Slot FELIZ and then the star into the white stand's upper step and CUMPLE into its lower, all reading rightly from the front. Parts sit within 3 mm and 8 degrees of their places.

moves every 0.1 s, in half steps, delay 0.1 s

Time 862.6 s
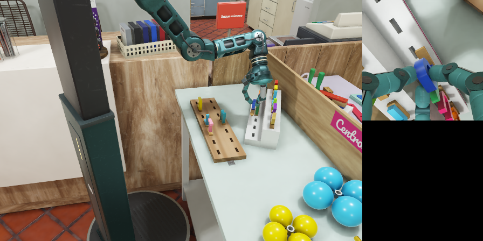C534 R574643491501600500478501598016t500485651i515509652m486508651e506582491

R508512491i494495497m502500500
Ri494495497m502500500
Ri494495497m502500499
Ri494495497m502500499
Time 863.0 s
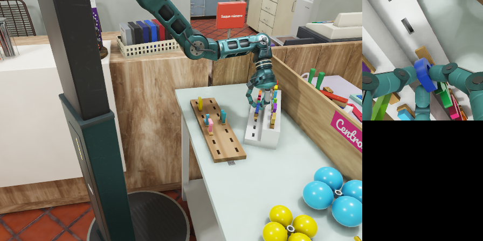C534 R576645490502600500478501597016t500485651i515509652m486508651e507581490

R500500500499500497500i494495497m502500499
R500502500498498492500i494495497m502500499
R497504501498498489500i494495497m502500500
R496506502498498492500i494494497m502500500
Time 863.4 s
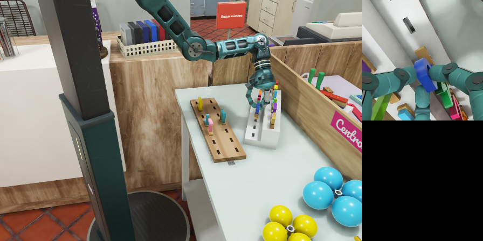C534 R576645490506600499477503597016t500485651i515509652m486508651e504584490

R499506502i494494497m502500500
R500506500i495494497m502500499
R500508500i495495497m502500499
R500512500i495494497m502500499
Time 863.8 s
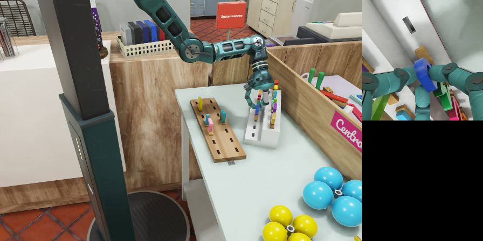C534 R575646490508600499476503597016t500485651i515509652m486508651e503584490

R500514500i495494497m502501499
R500512500i495494497m502501499
R500512500i495494497m502501499
R500508500i495494497m502501500
